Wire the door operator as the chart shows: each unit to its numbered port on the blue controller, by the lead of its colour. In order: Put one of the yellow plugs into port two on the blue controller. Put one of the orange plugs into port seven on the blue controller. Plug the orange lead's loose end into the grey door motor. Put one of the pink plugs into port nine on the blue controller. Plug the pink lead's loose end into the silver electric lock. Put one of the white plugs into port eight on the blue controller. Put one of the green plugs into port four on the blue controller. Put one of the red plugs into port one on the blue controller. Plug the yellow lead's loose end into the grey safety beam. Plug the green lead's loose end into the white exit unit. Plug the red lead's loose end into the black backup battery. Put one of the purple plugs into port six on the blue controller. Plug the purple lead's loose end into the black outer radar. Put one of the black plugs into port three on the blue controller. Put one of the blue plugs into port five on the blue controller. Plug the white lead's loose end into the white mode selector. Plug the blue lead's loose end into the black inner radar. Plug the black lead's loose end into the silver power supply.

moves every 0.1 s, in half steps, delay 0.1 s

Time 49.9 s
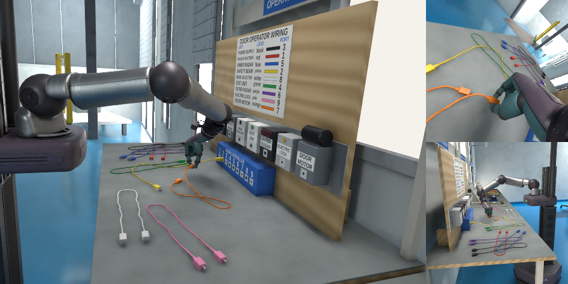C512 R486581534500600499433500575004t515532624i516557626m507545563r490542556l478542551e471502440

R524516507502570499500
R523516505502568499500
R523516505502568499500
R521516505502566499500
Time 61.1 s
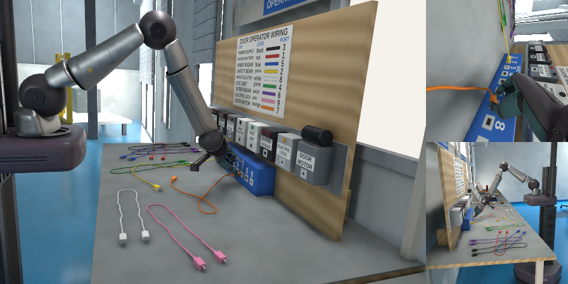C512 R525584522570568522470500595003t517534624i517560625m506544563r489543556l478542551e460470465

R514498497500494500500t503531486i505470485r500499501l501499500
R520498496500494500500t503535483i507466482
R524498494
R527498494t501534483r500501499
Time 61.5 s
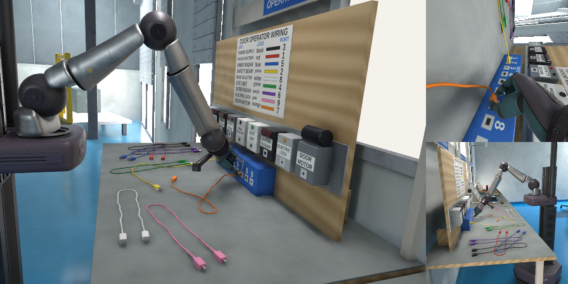C512 R526584523569569524467500594001t519536624i516560625m507544563r490542556l478541551e461471465

R527498494
R522500495
hold
hold
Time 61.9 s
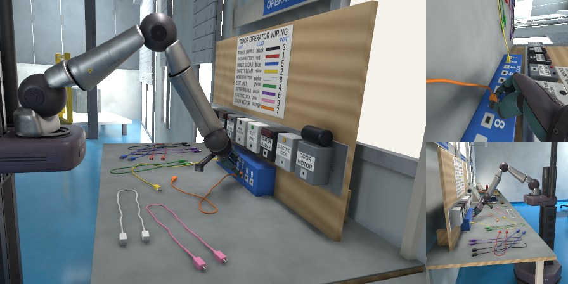C512 R527584523568569525466500594001t519536624i516560625m507544563r490543556l478541551e461472465

hold
R505498497
R493498499
R492500498
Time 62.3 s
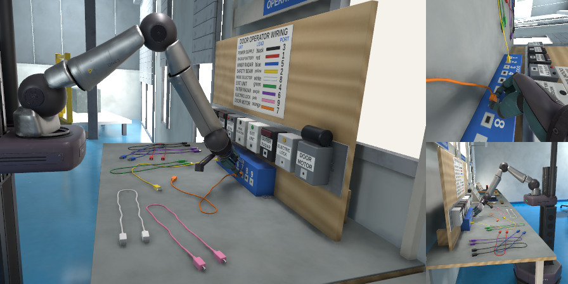C512 R527584523568569524466500594001t519536624i516560625m507544563r490543556l478541551e461471465

hold
R496498497t502535482l500501500
R496498497500500500500
hold
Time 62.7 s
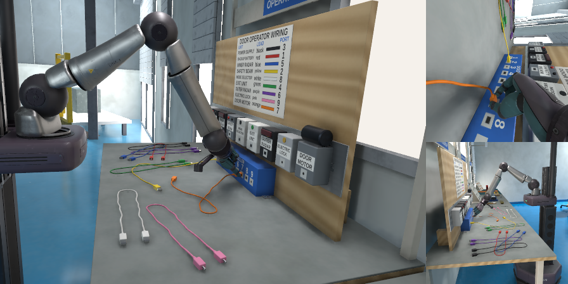C512 R527584522569568524467500594002t518536624i516560625m507544563r490543556l478542551e461471464

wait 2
Rt501519493i503481493
Rt501500500i500499500
Rt500498500i500502500
Rt500496500i500504500
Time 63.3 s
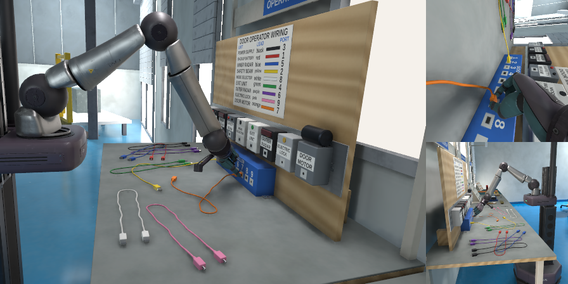C512 R527584522569569524466500594004t518534624i515561626m507544563r490543556l478542551e461471464

Rt499491500i500508500m500500502r500499502l500499501
Ri500508500m500497504r500496504l501498505
Rt498495500i499503500m500499507r500499505l500499503
Rm500500506r500499503l501498505
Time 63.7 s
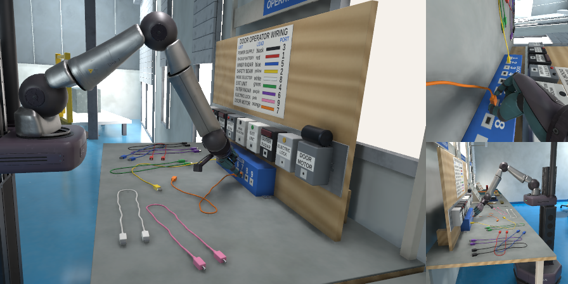C512 R526584522569569524466500594015t517526624i515569626m507543566r490541559l478540554e461471464

R486490496500498500500i500499500m500501506r500501504l501499504
R466474492500492500500m500500502
R440462487501478497500m500500502r500501503
R418460484503460496500m500500502r500500502l500500502
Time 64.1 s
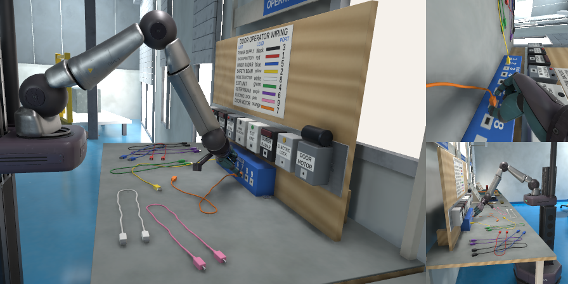C512 R523582522568569526464500593016t516525624i515569626m507543572r490541563l479539558e458467463

R403466481503444496500
R394474481503436496500r500499501
R389480481504432498500r500499501e485482497
R387484482504432498500
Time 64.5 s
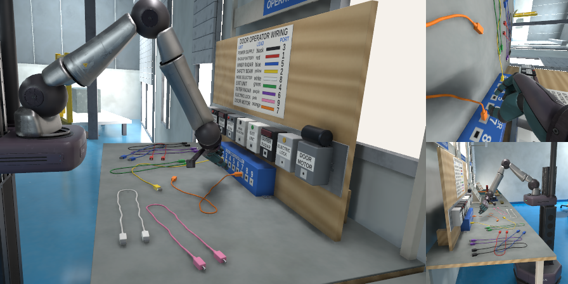C512 R508576520559566546438501578016t516525624i515569626m507543574r490541565l478539560e455462460

R386490483504430498500
R386494483504430498500
R388498484504432500500
R391504485504432500500
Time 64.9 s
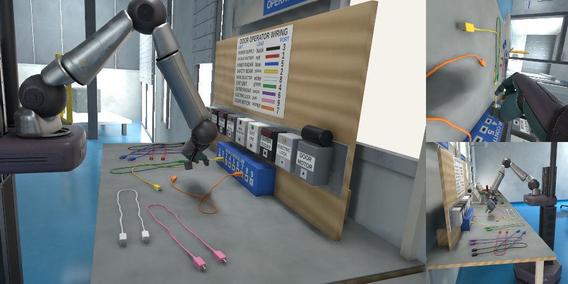C512 R488574518538564567413501549016t516525624i515569626m507543574r490540566l478539560e454461461

R400512489504438500500
R413524491504448500500
R434526493504462500500
R461520496503478501500
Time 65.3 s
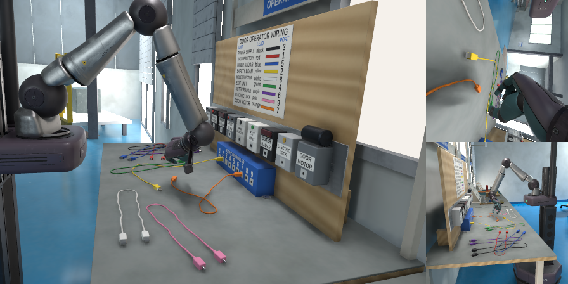C512 R471577517514562577402500518016t516525624i515569626m507543574r490540566l478539560e455463463

hold
hold
hold
hold
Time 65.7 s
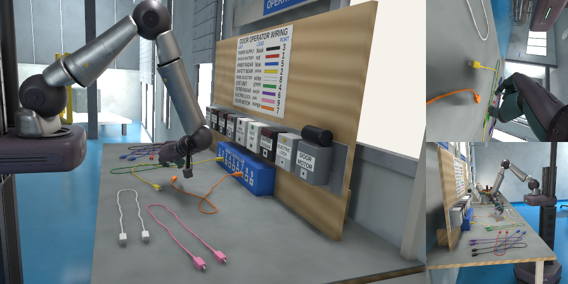C512 R468578517509562578401500511016t516525624i515569626m507543574r490540566l478539560e456464464

R498526517500502500500
R498552533500504500500
R500566541
R501562534500504500500
R500548521
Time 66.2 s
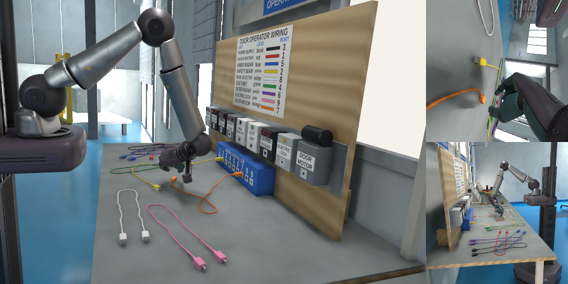C512 R468586522510562578401500513016t516525624i515569626m507543574r490540566l478539560e461472466

R497534511
R498520505
hold
hold
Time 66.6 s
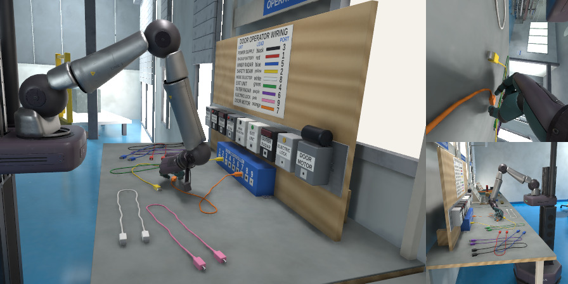C512 R468592524511562578401500514016t516525624i515569626m507543574r490540566l478539560e463476467

hold
hold
Rt500504500i500495500
hold
Rt499504500i500494500
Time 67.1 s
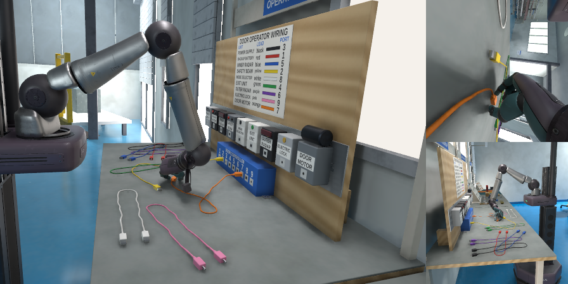C512 R468592524511562578401500514011t516528624i515565626m507543574r490540566l478539560e463476467

Rt499504500i500494500
Ri500494500
Rt500504500i501494500
Rt500502500i500498499
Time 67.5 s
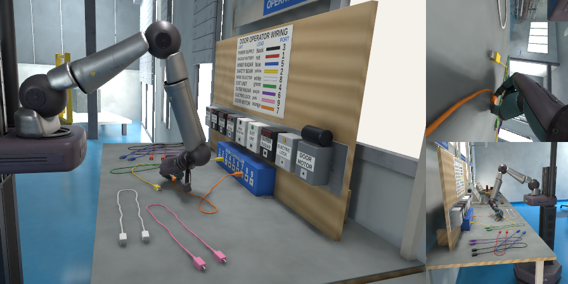C512 R468592524511562578401500514006t515531624i515560626m507543574r490540566l478539560e463476467

Rt501506498i501493497l500500499
Rt501512496i502487495m500500497r500500497l501500497
Rt502517494i503483493
Ri503483494m500500497r500500497l501501497
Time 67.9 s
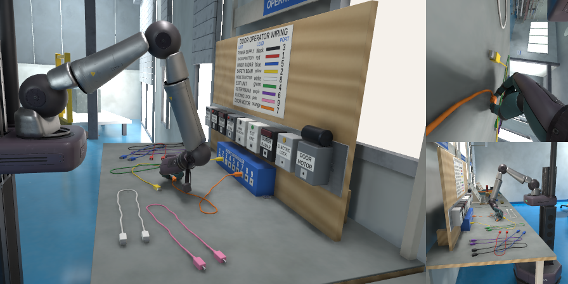C512 R468592524511562578401500514003t515532624i516558625m507543572r490540563l479539557e463476467

Ri503484494m500500497r500500497l501500498
Rm500500497l500500498
Rm500500497r500500497l500500498
hold
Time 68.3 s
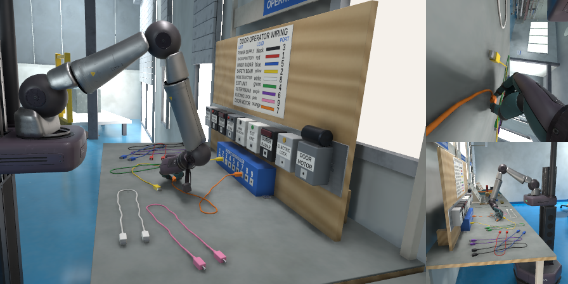C512 R468592524511562578401500514003t515533624i516558625m507543568r490540560l479540554e463476467

Rm500500497r500501497l500501498
R497494499
R497472499500508500500m500500497r500501498l500501498
R497448499500518500500
R496430502499536498500
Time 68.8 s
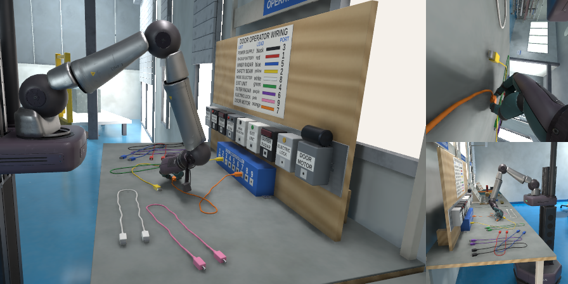C512 R468590525512562578401500516003t515533624i517558625m507543565r490541557l478541552e461472466

R495430503500550500500m500501498r500501499l500501499
R497454506500562500500
R499484507502568499500
R499520507502570499500m500501500r499501499
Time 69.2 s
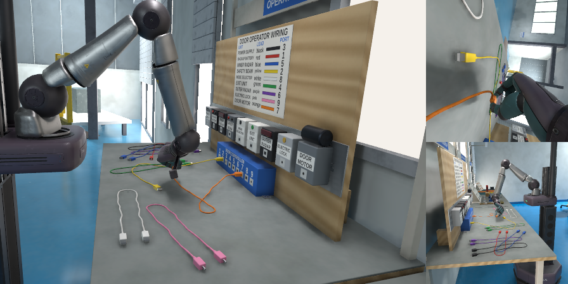C512 R469581525534562571410500543004t515533624i517558625m507544563r490542556l478542551e455463460

R497546504500566500500
R494562501500558500500e542558481
R494564501500548500500
R495548498500532500500
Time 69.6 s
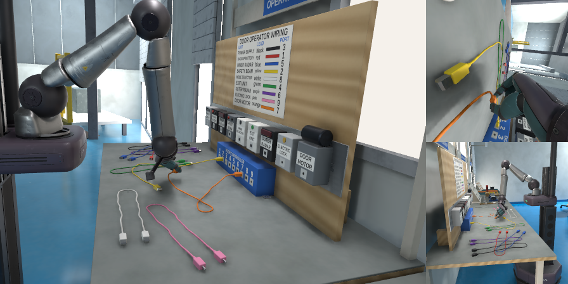C512 R470587526557561554431500573004t515533624i517558625m507545563r490543556l478542551e460470456

hold
hold
hold
hold
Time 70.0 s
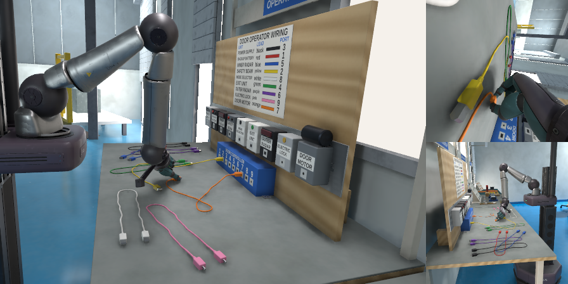C512 R470592526562562548439500579004t515533624i517558625m507545563r490543556l478542551e462473456

Rt502512497i501488496
Rt501504499i501496499
Rt500499500i500501500
Rt500497500i500503500
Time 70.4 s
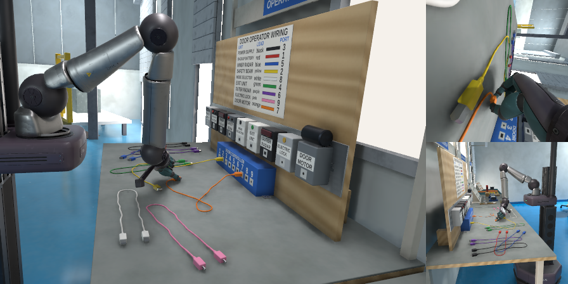C512 R470592526562562548439500579005t515532624i516559626m507545563r490543556l478542551e462473456

Rt500495500i500505500
Rt500493500i499509500m500498503r500500503l501498503
Rt500496500i499507500m500499503r500499504l500499503
Rm499499508r500498507l500499504
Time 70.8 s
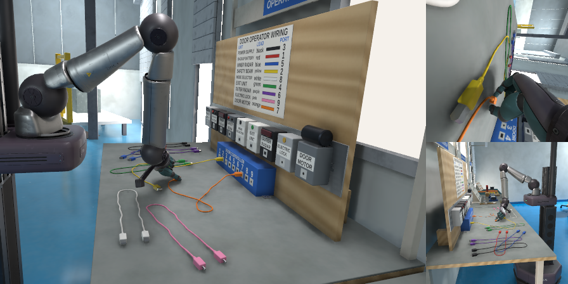C512 R470592526562562548439500579015t515526624i516566626m507544564r490542558l478541553e462473456

R499496498m499499507r500500504
R499478498m500500506r500501504l501498504
R495456496m500500502r500500502
R476430481m500500502r500500502l501499503
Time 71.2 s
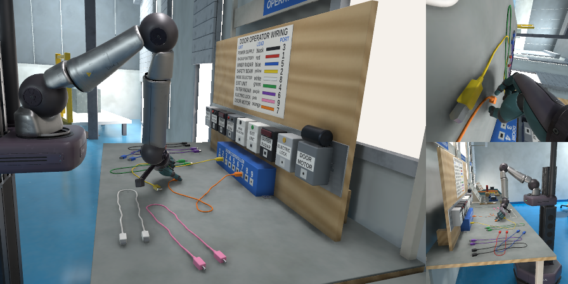C512 R470591526562562548439500579016t515525624i515569626m506543572r490542563l478539557e461471456

R458418469m500500502r500499501
R458436469r500499501
R473464481r500499501
hold
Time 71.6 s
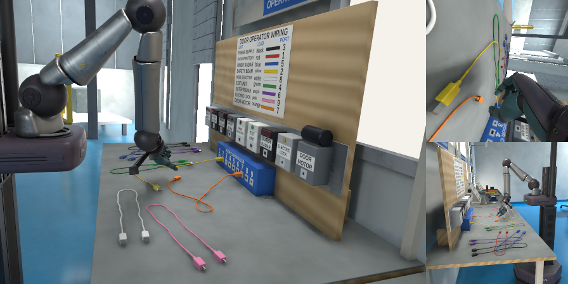C512 R464579521563562548439500579016t515525624i515569626m506543574r490541565l479539559e452460453

hold
hold
R505474493498500501500
R510448485496500502500
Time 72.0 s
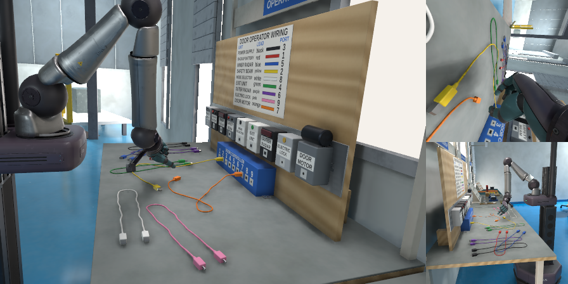C512 R464579521562562548439500579016t515525624i515569626m506543574r490540566l479539559e451459452

R516420480494500506500
R519408476493500508500
R520410478491500509500
R518420479493500508500
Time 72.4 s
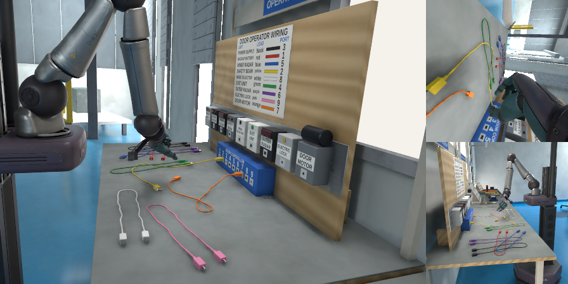C512 R466566518560565546439500579016t515525624i515569626m506543574r490540566l479539559e436445451

R513446486
R506472490497500504500
R500490496
hold
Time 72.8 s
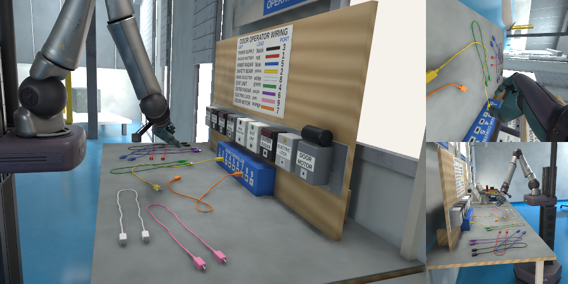C512 R468558516558568544439500579016t515525624i515569626m506543574r490540566l479539559e427440452

hold
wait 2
R498502496499498498500
R497506495496494493500
R495510491491488489500
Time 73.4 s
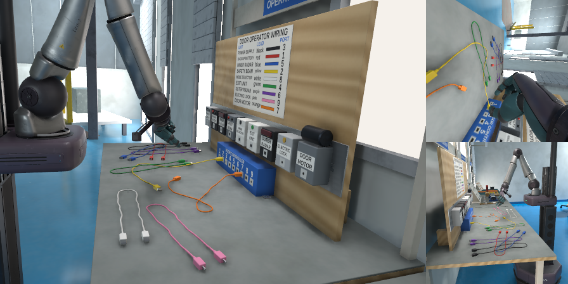C512 R468558516558568544439501579016t515525624i515569626m506543574r490540566l479539559e427440452

R493514488486480483500
R493518483483474477500
R493524479477466471500
R493528472474458466500e504502498
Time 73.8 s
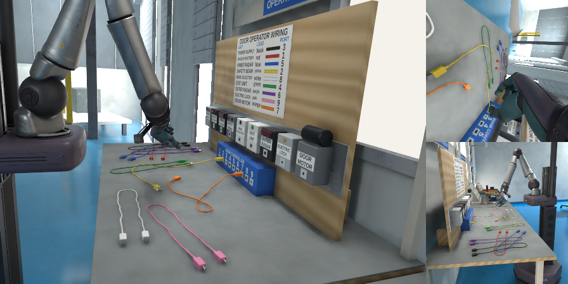C512 R468560514560566546431514571016t515525624i515569626m506543574r490540566l479539559e428440452

R494530469472450461500e505502497
R499532464469444456500e504504495
R501532461466436450500e504502500
R506532458463430445500e505502502
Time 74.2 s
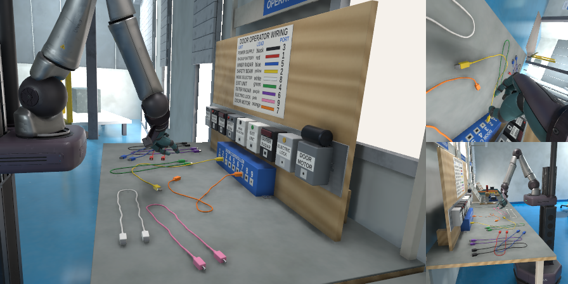C512 R467565509560560553420541544016t515525624i515569626m506543574r490540566l479539559e429441452

R510532456463422441500e505502502
R516530455462414439500e506504503
R521526456460406435500e506504503
R529522457459400434500e506504503
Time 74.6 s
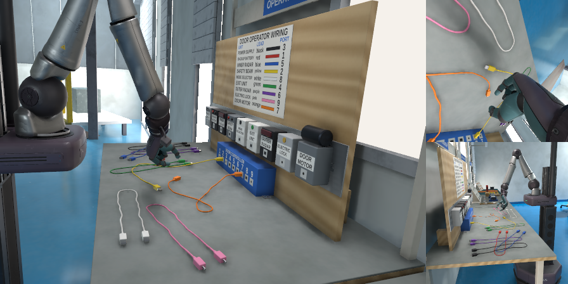C512 R469571502552553567430572496016t515525624i515569626m506543574r490540566l479539559e430441452

R533518461458392432500e507504505
R538514465457386430500e507504505
R541508471456380428500
R543504479456376428500
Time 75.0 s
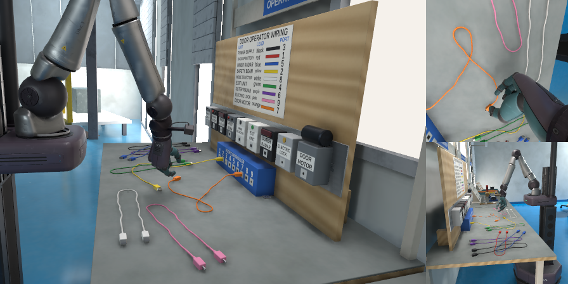C512 R474574496526555579481583448016t515525624i515569626m506543574r490540566l479539559e431442452

R544498485455372427500
R544496494455370427500
R542492502455366427500
R540488510455366427500
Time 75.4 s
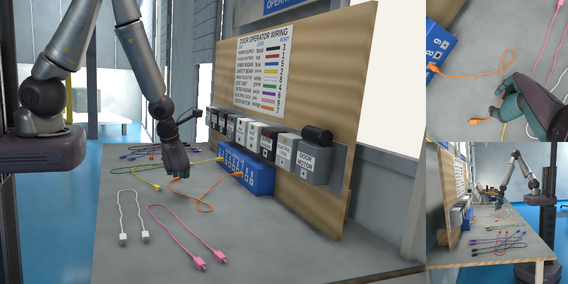C512 R480575494495571570557560443016t515525624i515569626m506543574r490540566l479539559e433443452

R535484517457364426500e508506502
R530482525457366426500e509504504
R520482532459366426500e509506504
R514482538461368426500e509506504
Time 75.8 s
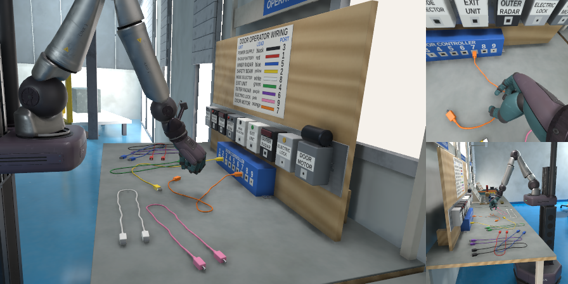C512 R486573496486591539599516499016t515525624i515569626m506543574r490540566l479539559e434443453

R507482542464370426500e508506502
R499480544467374427500e510506501
R489480547472378429500e509506500
R480482546476382431500e509506500
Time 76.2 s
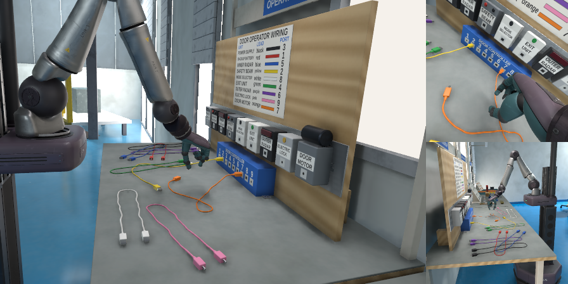C512 R488570502507599514573485567016t515525624i515569626m506543574r490540566l479539559e435444453

R472484545481388433500
R467484543486394437500
R460484540489400440500
R456484536492404445500
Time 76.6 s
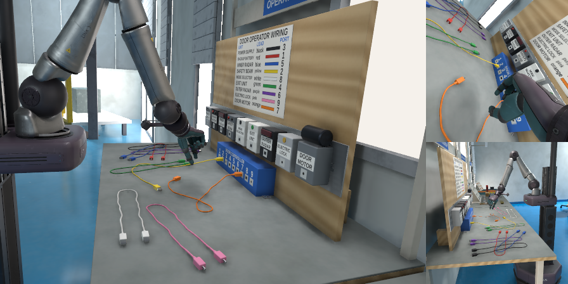C512 R485567510535592517510479597016t515525624i515569626m506543574r490540566l479539559e436445454

R453486531495412450500
R453488526499418457500
R452490520501426461500
R453492514502432467500
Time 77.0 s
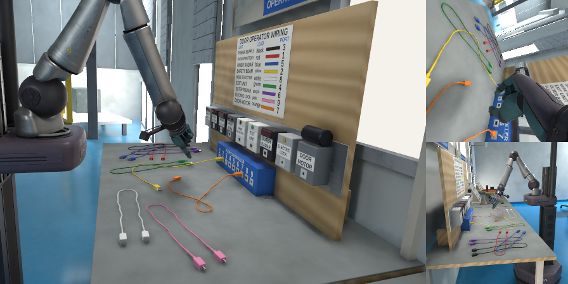C512 R478564516547581536456487589016t515525624i515569626m506543574r490540566l479539559e437445454

R456492511502440471500
R461494508503450476500
R466496505503458480500
R471496502503466485500
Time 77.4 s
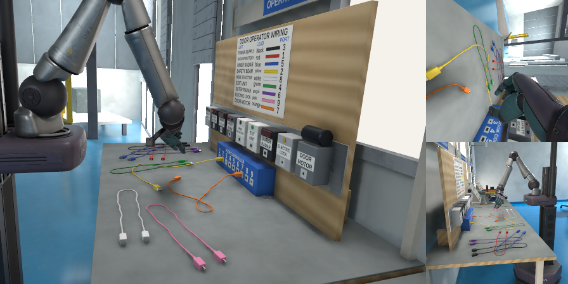C512 R471563518546572552427496569016t515525624i515569626m506543574r490540566l479539559e437446455

R479496500503474489500
R486498499501484493500
hold
hold
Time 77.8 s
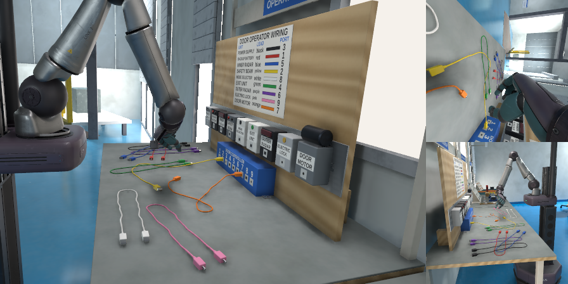C512 R468563519542568560418500558016t515525624i515569626m506543574r490540566l479539559e437446455

R497498499500498500500
R499498498
hold
hold
